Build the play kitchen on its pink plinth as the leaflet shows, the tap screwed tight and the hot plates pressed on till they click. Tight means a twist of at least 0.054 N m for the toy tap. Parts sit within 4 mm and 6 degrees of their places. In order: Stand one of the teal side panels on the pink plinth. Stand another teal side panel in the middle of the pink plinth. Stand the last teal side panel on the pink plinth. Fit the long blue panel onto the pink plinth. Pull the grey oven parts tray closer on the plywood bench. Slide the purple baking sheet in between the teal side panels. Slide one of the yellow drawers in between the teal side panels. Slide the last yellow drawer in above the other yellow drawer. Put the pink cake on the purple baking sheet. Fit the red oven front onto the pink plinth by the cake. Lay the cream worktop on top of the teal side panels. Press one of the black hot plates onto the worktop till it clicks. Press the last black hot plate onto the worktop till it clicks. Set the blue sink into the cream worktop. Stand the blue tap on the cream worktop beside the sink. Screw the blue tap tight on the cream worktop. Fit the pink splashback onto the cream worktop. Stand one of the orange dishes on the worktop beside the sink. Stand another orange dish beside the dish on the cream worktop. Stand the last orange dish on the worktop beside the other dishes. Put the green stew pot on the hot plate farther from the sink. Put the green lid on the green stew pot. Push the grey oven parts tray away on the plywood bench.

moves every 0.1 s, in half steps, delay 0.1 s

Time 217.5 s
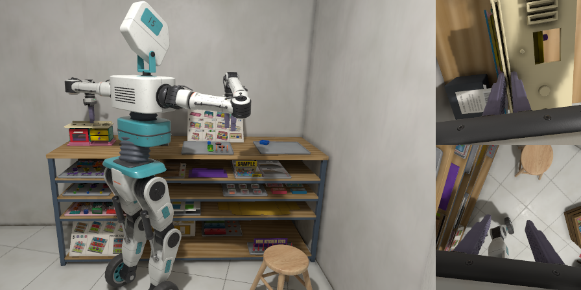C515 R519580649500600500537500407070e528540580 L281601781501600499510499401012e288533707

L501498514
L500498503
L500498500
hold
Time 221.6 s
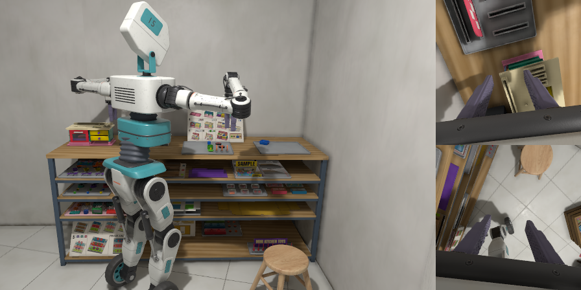C515 R519580648500600500537500407070e528540579 L317597787500600500496500400062e292532716

R501500499 L503500500 B500500455
B500500444
R500500497 B500500436
L501500501 B500500431
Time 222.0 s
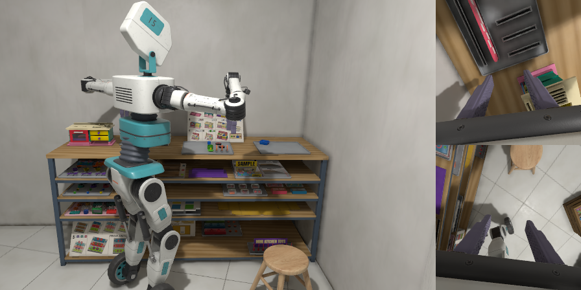C515 R520580632500600500524500403070e519540562 L338597796500600500483500401062e304532729

B500500428
B500500428
B500500430
B500500435
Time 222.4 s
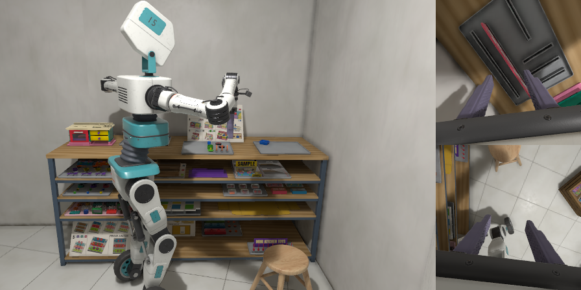C515 R517580606500600500502500400070e501540538 L375597806500600500462500408062e328532748

B500500443
L499500499 B500500453
B500500464
R500500503 B500500477
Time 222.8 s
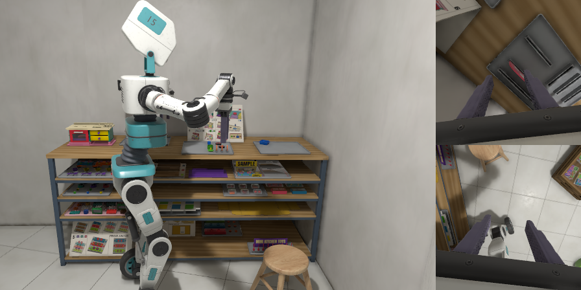C515 R511580585500600500484500401070e482540521 L407597808499600500446500416062e350532759

L499500501 B500500490
L496500502
hold
hold
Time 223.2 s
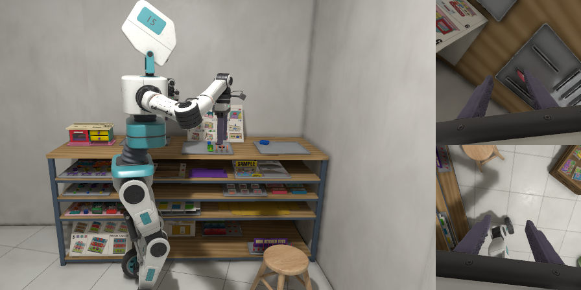C515 R508580581500600500480500402070e477540518 L414597807500600500443500418062e355532761

hold
L511494497
L524488492500502500500
L545478484500506500500
